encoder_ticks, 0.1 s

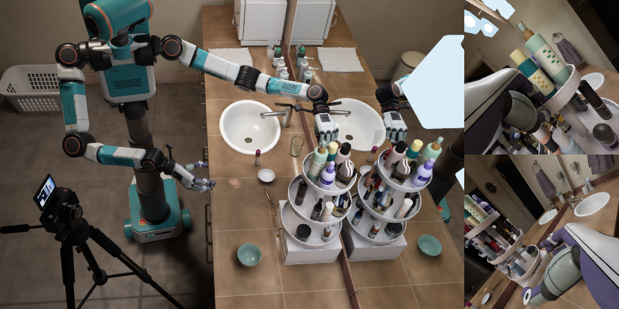R joints 44 8 -65 87 -144 25 -91, 498 259 406, -16 94 -31, 99 15 -5, 78, tips 15 1 122, 21 94 122, 4 94 123, -12 95 120, -28 94 102. L joints 35 61 11 50 92 -59 -56, 546 688 511, 54 -5 -84, -84 8 -54, 5, tips 15 -41 121, 23 -62 123, 7 -60 122, -8 -30 72, -17 -31 64. Torso joints 653. Camera 1401 95 1602, -63 18 -76, 23 97 4
2552,2143,1304,3037,409,2335,1009,78,15,1,122,21,94,122,4,94,123,-12,95,120,-28,94,102,2441,2747,2175,2613,3100,1380,1414,5,15,-41,121,23,-62,123,7,-60,122,-8,-30,72,-17,-31,64,653

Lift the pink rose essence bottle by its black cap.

2552,2144,1304,3037,409,2334,1009,78,15,1,122,21,94,122,4,95,123,-12,95,120,-28,95,102,2310,2760,2212,2749,3060,1479,1562,0,16,-48,119,23,-60,122,6,-56,121,-8,-29,68,-16,-31,60,653
